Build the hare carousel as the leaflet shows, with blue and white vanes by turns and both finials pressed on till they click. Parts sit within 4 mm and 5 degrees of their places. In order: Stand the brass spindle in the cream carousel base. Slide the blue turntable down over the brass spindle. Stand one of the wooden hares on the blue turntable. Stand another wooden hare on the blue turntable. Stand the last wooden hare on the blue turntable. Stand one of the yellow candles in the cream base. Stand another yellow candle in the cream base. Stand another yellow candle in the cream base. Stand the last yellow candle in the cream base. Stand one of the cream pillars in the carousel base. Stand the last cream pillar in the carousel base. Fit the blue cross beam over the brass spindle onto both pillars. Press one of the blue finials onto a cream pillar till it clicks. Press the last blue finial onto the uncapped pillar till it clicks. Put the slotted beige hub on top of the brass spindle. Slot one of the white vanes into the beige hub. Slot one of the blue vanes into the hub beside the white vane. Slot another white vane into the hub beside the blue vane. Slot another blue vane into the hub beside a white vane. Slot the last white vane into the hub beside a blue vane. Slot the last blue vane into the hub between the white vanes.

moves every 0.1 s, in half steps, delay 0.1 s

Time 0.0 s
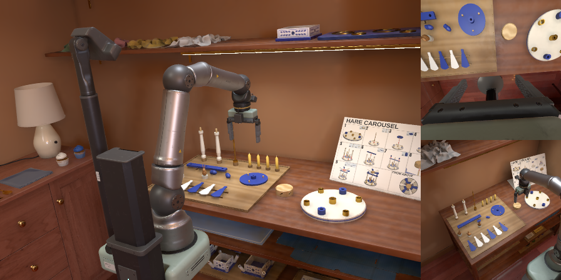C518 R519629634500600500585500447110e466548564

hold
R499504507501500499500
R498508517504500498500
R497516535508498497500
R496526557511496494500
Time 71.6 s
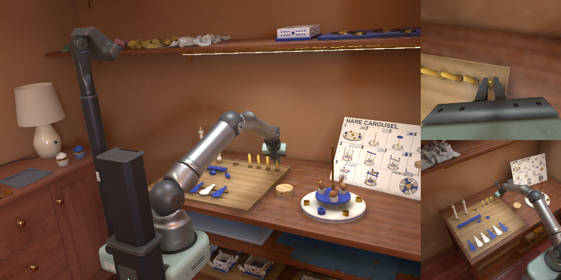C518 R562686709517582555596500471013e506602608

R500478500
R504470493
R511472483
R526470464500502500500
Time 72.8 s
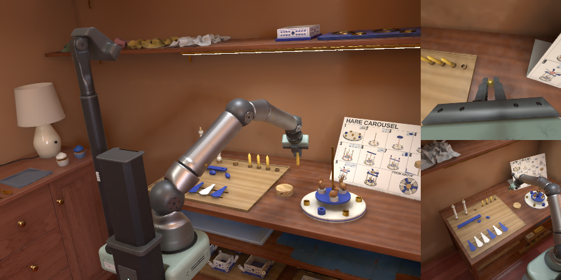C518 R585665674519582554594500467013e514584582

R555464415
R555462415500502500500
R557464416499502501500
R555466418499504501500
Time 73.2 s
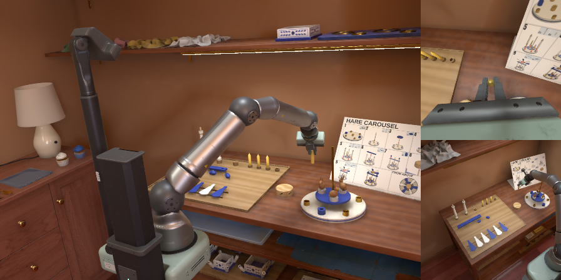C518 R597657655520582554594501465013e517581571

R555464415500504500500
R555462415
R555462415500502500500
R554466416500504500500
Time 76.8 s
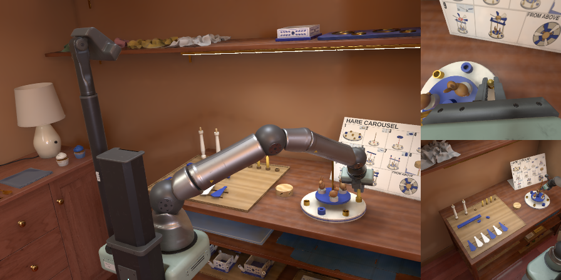C518 R627683609526582552590499456013e534600549

hold
hold
hold
R498496496
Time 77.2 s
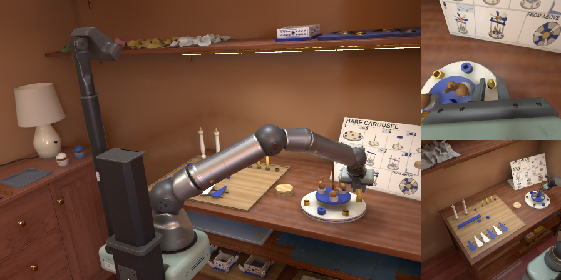C518 R627683609526582552590499456024e534600549

R495488490
R490472482
R484456474
R469446468499500501508
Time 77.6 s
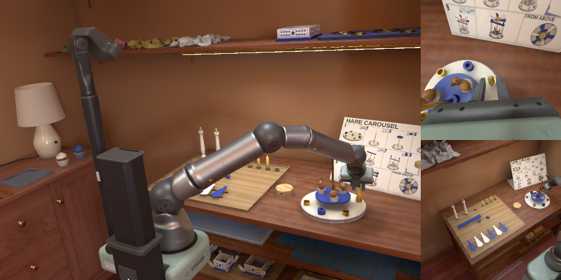C518 R625677605526582552590499456024e531595546

R451440468
R435438470499502501500
R424440473497502503500
R416444484
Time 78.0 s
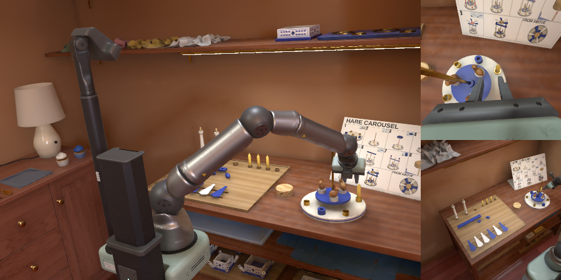C518 R612664598526583550589499455032e520578540

R411448499497502503500
R412458521496502504500
R417470548494502503500
R429488570494502503500
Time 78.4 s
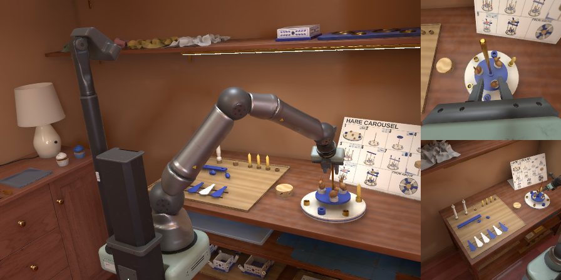C518 R593655603525584547589500453032e505563542

R442502585
R455514592497502503500
R459518596497502503500
R464520597497502503500
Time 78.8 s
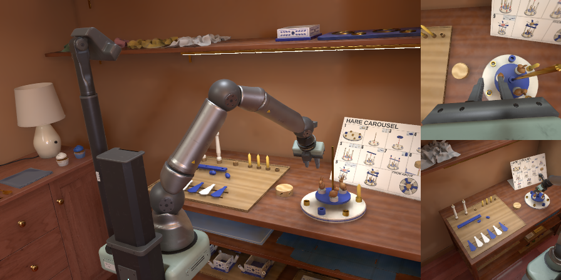C518 R582657622524586545588500452032e501561554

R466520597
R464520597497502500500
R465518596496502502500
R465518596
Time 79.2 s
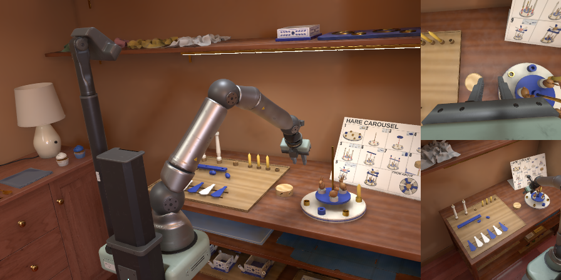C518 R574661644524587543587500451032e500564568

R465520596499502501500
R462520596497502500500
R464520597497502500500
R465520596497502500500
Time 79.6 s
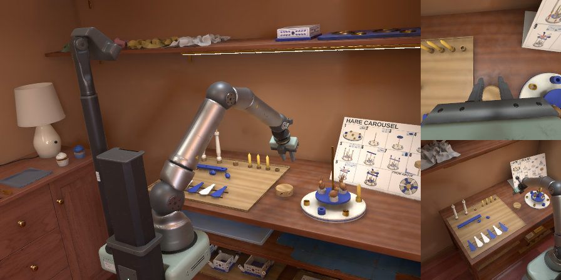C518 R566666665524588541586500450032e498570584

R465520596497502503500
R464520597497502503500
R465520596497502500500
R464520597497502500500
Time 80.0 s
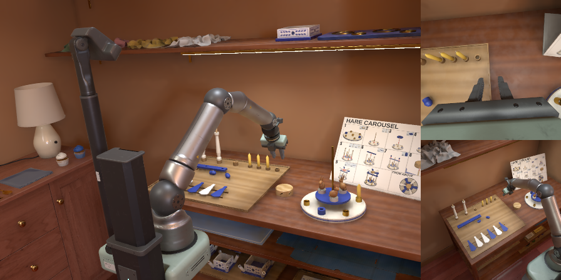C518 R558670687523590538586500449032e494579599

R463518595
R467518587499502501500
R473514573
R481512556
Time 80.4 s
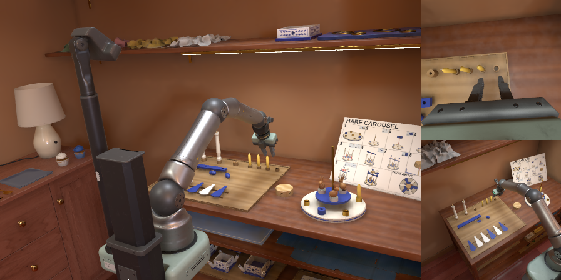C518 R551674705522590536585500447032e491591612

R486508536500500500500
R492504520
R496502510
R499502504
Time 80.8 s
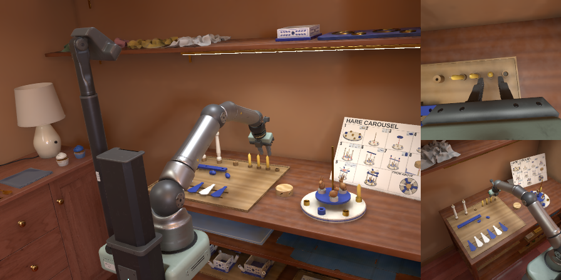C518 R549675711522591536585500447032e490596616

hold
hold
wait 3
R503510506
R506520508
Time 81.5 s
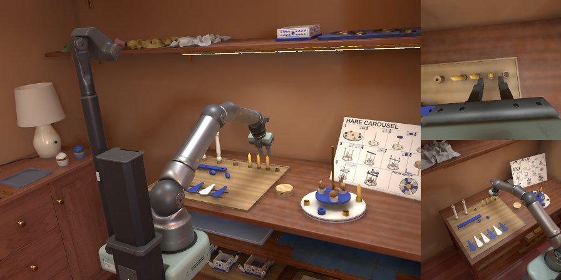C518 R549675711522590536585500447032e490597616

R509532511497502500500
R510538515
R509538517500500500500
R509532511
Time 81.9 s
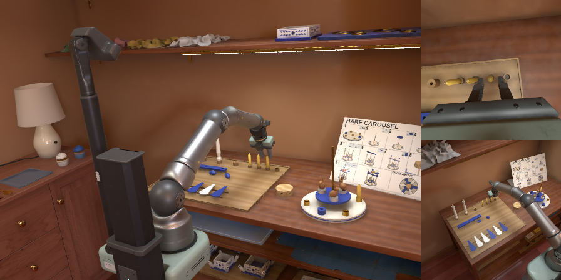C518 R551683714522591535585500447032e492605620

R504518507
R502510504
hold
hold
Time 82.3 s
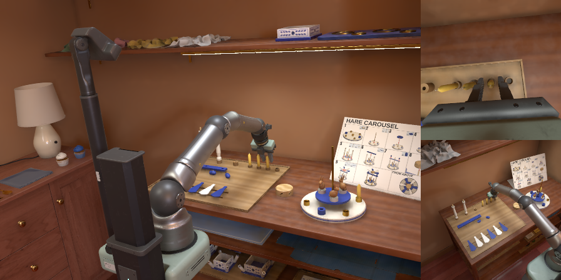C518 R552686716522591535585500447032e493608621

R500500500500500500468
hold
hold
hold
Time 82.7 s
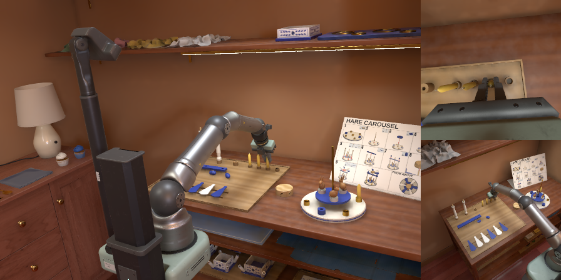C518 R552686716522591535585500447013e493608621

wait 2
R500490500
R500480500
R504472498
R507472496
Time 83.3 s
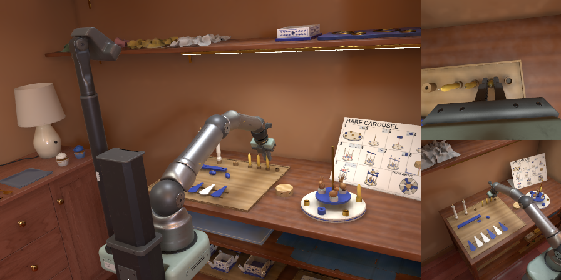C518 R552683715522591536585500447013e493607620

R517476488
R528480479
R544478462500502500500
R555476444
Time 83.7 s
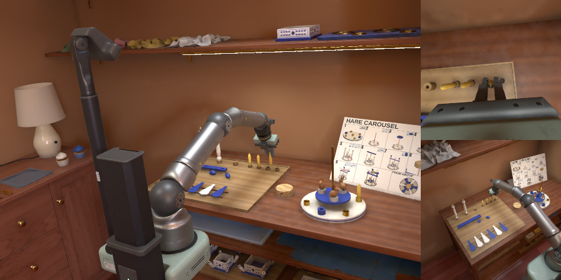C518 R558677710523591535584500446013e495603617

R559480429500502500500
R557484419
R554490411500502500500
R549496406
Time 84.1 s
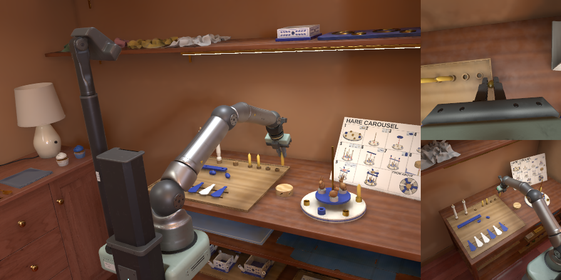C518 R571674693524591535584500445013e501593606

R545500408499502501500
R544500407
R542502405500502500500
R542502405500504500500
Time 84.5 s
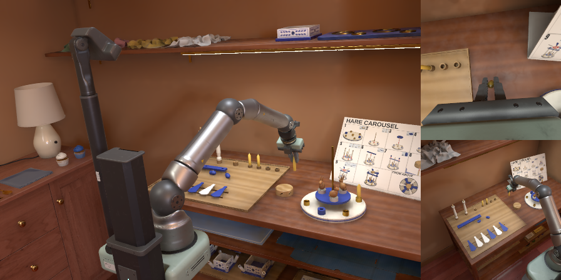C518 R580674672524591535583500444013e506585594

R542502405
R542502405
R542500405500502500500
R541502410
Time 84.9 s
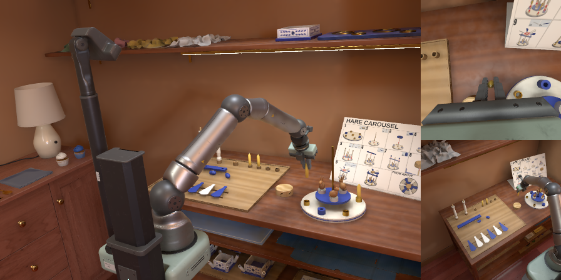C518 R590674651524591534582500442013e511581582

R534502422500502500500
R529502437
R518500457
R512500473
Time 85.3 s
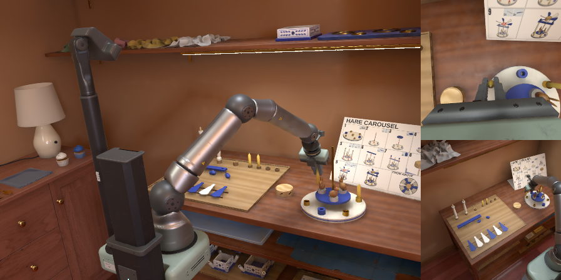C518 R596675637525591534581500442013e514579574

R507500484
R504502493
R501500499500502500500
R500500500
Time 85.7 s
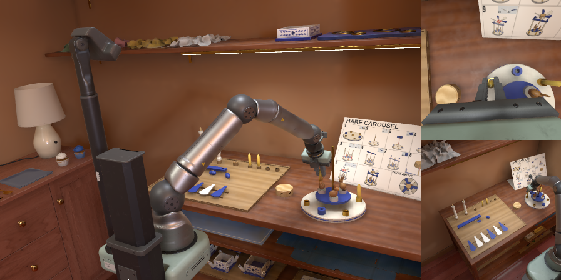C518 R597675635525591534581500441013e515579573

hold
hold
hold
R500510500
R500520500
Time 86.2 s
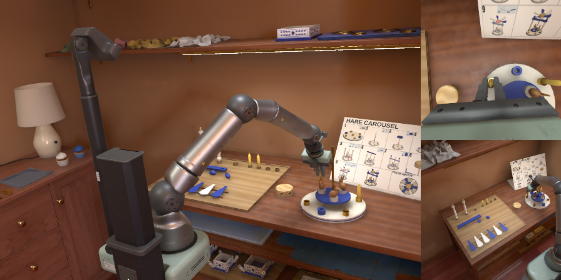C518 R597676635525591534581500441013e515579573

R500522500
R500520500
R500518500
R500516500
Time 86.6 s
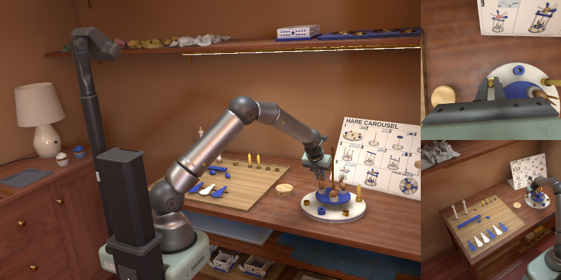C518 R597680635525591534581500441013e516581573

R500514500
R500514500
R500510500
R500506500
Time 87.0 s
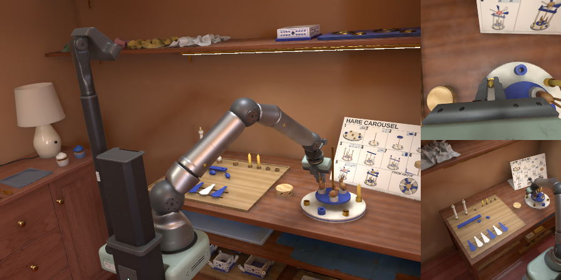C518 R597683635525591534581500441013e517582574

hold
hold
hold
R500500500500500500511
hold
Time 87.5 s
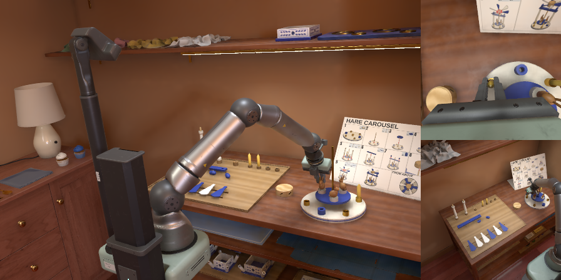C518 R597683635525591534581500441024e517583574

hold
hold
R500496497
R496486493
R490468488
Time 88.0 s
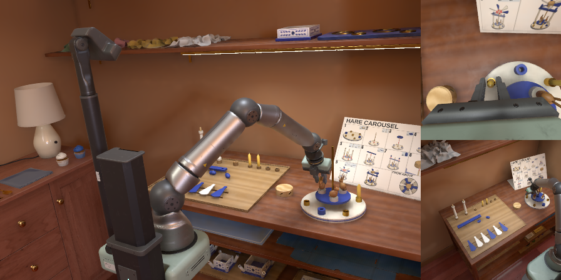C518 R597682634525591534581500441024e517582573

R484448485
R480446489500498500508
R477458498
R475474509501498499500
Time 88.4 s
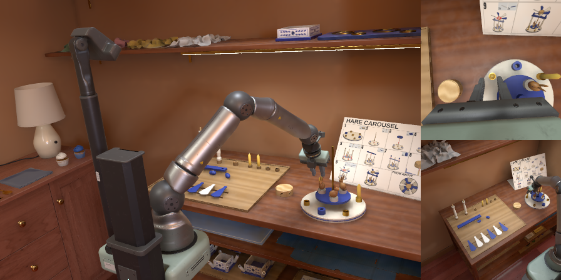C518 R592672632525591534581500442032e511574570

R472480521
R463482537501498499500
R448484555504496498500
R439488571504496498500
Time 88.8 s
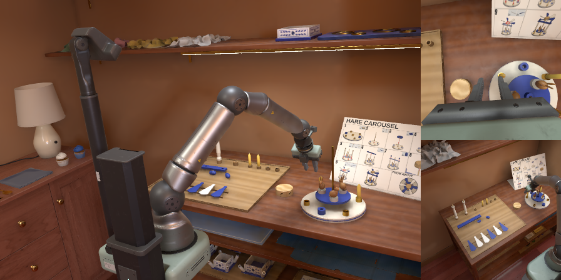C518 R584668640526589537582500443032e506570572

R439494583504496498500
R439500591504496498500
R441508592506496497500
R444512595504494496500
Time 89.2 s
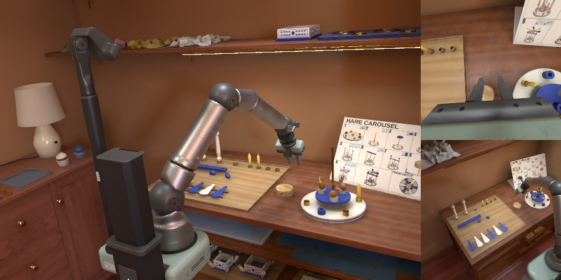C518 R570667660526588540584500446032e500570581

R445514594503494497500
R444512595504496498500
R445514594506496497500
R446514595506494497500
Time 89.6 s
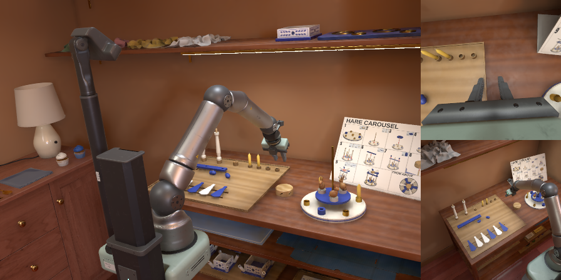C518 R558670681526586544586500449032e495574593

R445514594506496497500
R445514594506496497500
R444514595506494497500
R450514588
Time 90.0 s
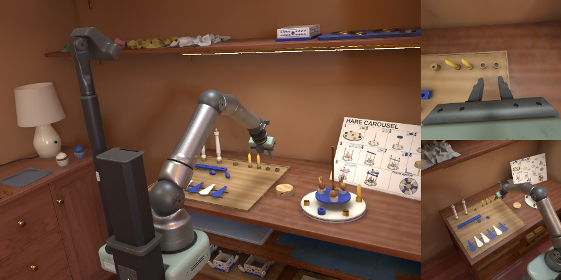C518 R546674701526584548588500452032e489581606

R457510575503496497500
R465508558503496497500
R479506537
R487502523503500500500
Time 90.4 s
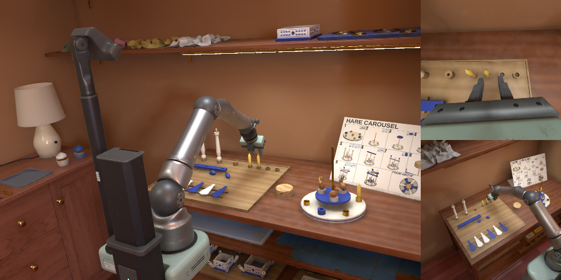C518 R538676715526583550589500454032e484587614

R493500510
R497500503
R499502501
hold
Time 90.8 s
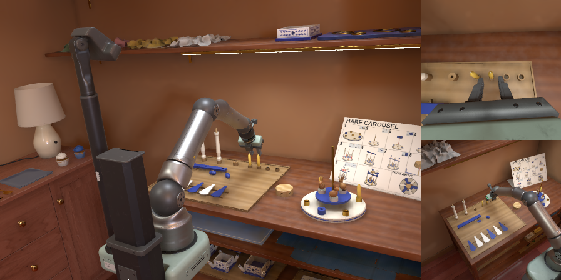C518 R538676716526582551589500454032e483588615

R500500500
hold
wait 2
R503508506
R506520511501498499500
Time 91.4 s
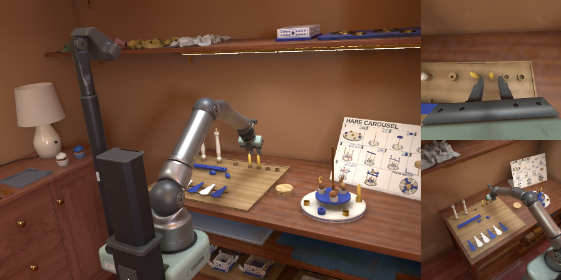C518 R538676716526582551589500454032e484589615

R509530517
R512534519
R511534521
R509530517
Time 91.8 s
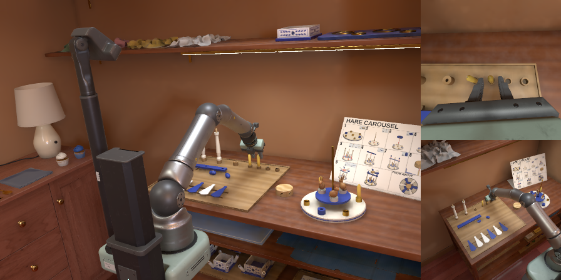C518 R540683720526582551589500455032e486596618

R505518510
R503508506
hold
hold
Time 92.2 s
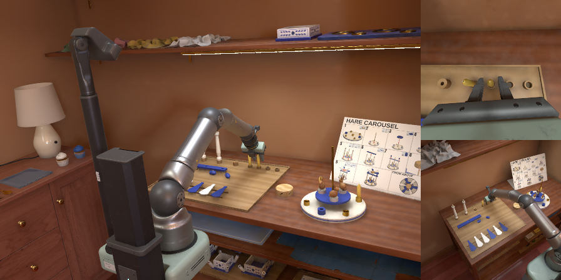C518 R541686722526582551589500455032e487599620

R500500500500500500468
hold
hold
hold
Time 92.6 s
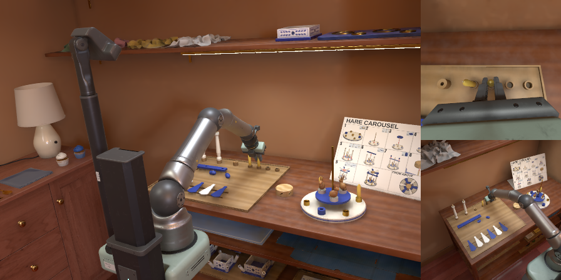C518 R541686722526582551589500455013e487599620

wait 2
R500488500
R499478499
R501472493
R507474484
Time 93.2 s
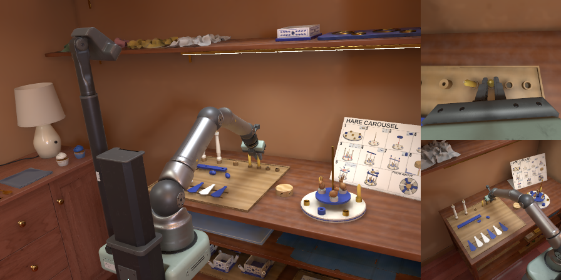C518 R541683722526582551589500455013e486597619

R516476463
R524478443
R531478423
R535476413
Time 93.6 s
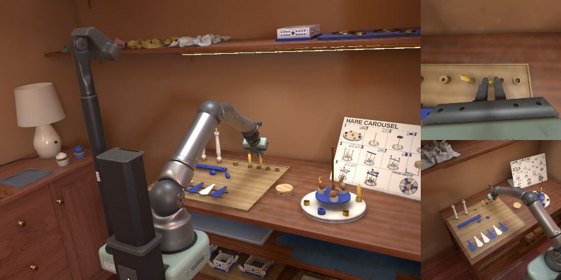C518 R545678712526582551589500455013e490587610

R538474407
R537474405
R537474405499498501500
R538474407
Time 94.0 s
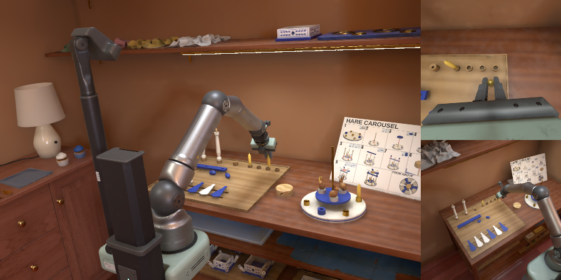C518 R553672692526582552589500455013e496576595

R539476405
R538476407
R538474407
R538474407
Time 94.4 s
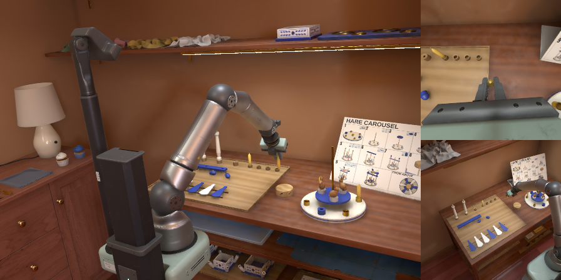C518 R561666671526582551590500456013e500568578

R537474405
R537474405
R539474405
R539476405500498500500
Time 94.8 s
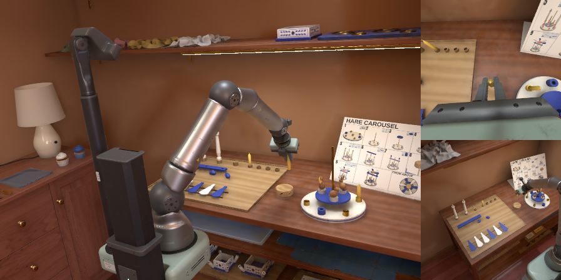C518 R569660650526582551590500455013e502564562

R538476407
R538474407
R538474407
R538476407
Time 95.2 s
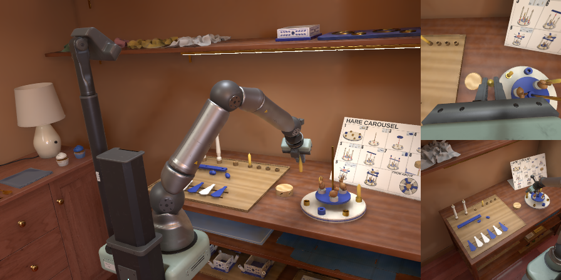C518 R578655629525582552590500456013e502562547

R538476407
R539478405
R542488405
R547504409
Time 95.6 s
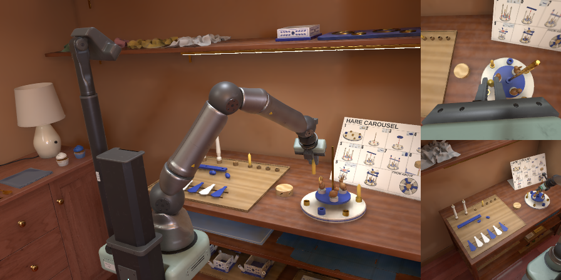C518 R587650608525582552590500456013e502562536

R550526418
R551546428
R552564442
R548576457
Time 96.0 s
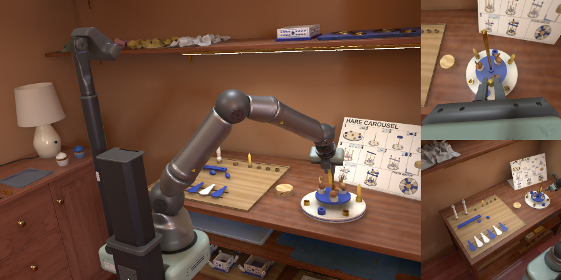C518 R598657591525582552590500456013e510570528

R539572473
R528562482
R518544490
R513528495
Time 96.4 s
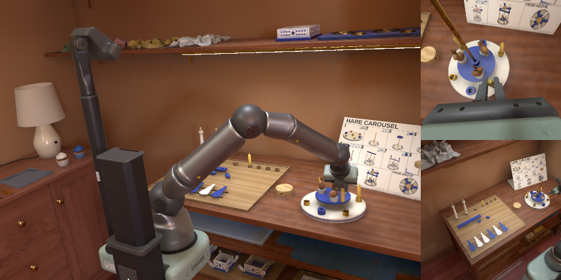C518 R605672585525582552590500457013e519579525

R507514498
R503506497
hold
R500500500500498500500
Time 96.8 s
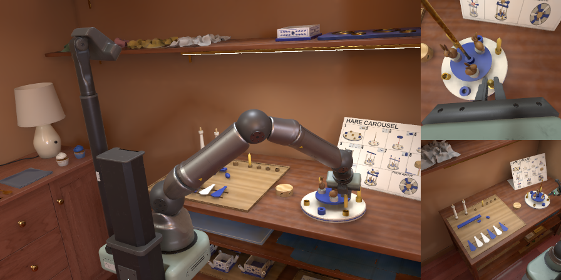C518 R607674584525582552590500456013e520580524

hold
hold
hold
R500510503
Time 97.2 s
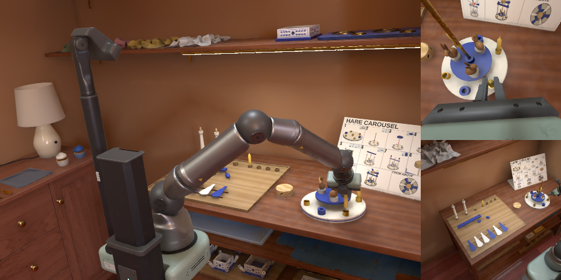C518 R607675585525582552590500457013e520581524

R500520503
R500524503
R500520500
R500518500
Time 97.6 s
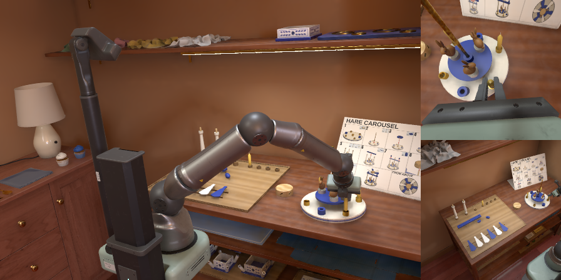C518 R607679585525582552590500457013e522583524

R500516500
R500516500
R500514500
R500510500
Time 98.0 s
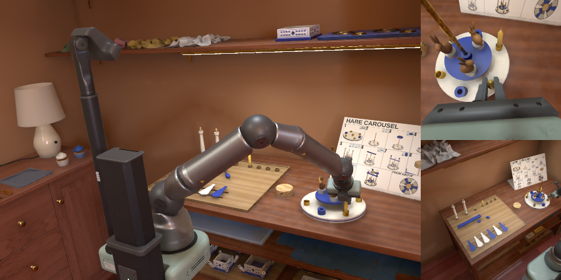C518 R607682585525582552590500457013e523585524

R500506500
hold
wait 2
R500502500500500500511
hold
